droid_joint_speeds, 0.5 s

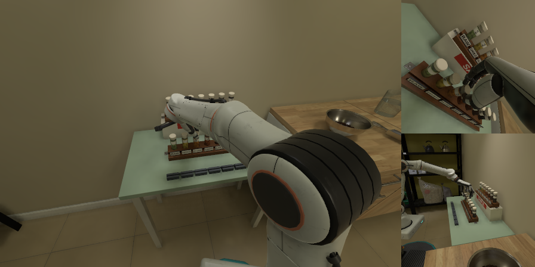R joints -36 11 99 -58 48 27, 642 277 123, 19 -31 -93, 95 31 9, 25, tips 19 44 176, 34 89 177, 9 91 178, -15 62 79, -31 59 72. Torso joints 356. Base. Head 7 38. Camera 25 168 614, 78 10 -62, 13 -99 0

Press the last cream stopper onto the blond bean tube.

[0.00, 0.01, 0.01, -0.01, -0.02, 0.02, 0.92, -0.002, 0.002, 0.000, -0.001, 0.002, 0.002, 0.000, 0.000, 0.000, 0.000, 0.000, 0.000, 0.000, 0.000, 0.000, -0.001, 0.000, 0.000, 0.000, 0.00, 0.00]
